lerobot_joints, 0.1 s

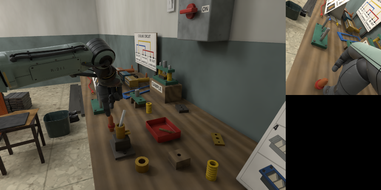R joints -34 11 83 30 -72 -55, 451 380 106, 0 0 -100, 8 100 0, 27, tips 20 24 149, 19 89 150, 8 52 89, -13 48 80. Torso joints 827. Camera 562 -252 396, 4 93 -35, 100 -5 -3
{"j1.pos": -34.0, "j2.pos": 11.4, "j3.pos": 82.6, "j4.pos": 29.6, "j5.pos": -71.6, "j6.pos": -55.3, "grip.pos": 24, "thumb_x.pos": 19.9, "thumb_y.pos": 23.9, "thumb_z.pos": 148.7, "index_x.pos": 19.4, "index_y.pos": 88.5, "index_z.pos": 149.7, "middle_x.pos": 8.1, "middle_y.pos": 52.0, "middle_z.pos": 89.1, "ring_x.pos": -13.2, "ring_y.pos": 48.4, "ring_z.pos": 79.6, "t1.pos": 827.0}

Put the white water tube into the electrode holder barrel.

{"j1.pos": -33.4, "j2.pos": 12.6, "j3.pos": 83.4, "j4.pos": 26.8, "j5.pos": -74.7, "j6.pos": -51.3, "grip.pos": 19, "thumb_x.pos": 18.9, "thumb_y.pos": 27.8, "thumb_z.pos": 148.7, "index_x.pos": 19.4, "index_y.pos": 84.5, "index_z.pos": 149.7, "middle_x.pos": 8.1, "middle_y.pos": 52.0, "middle_z.pos": 89.2, "ring_x.pos": -13.2, "ring_y.pos": 48.4, "ring_z.pos": 78.9, "t1.pos": 827.1}
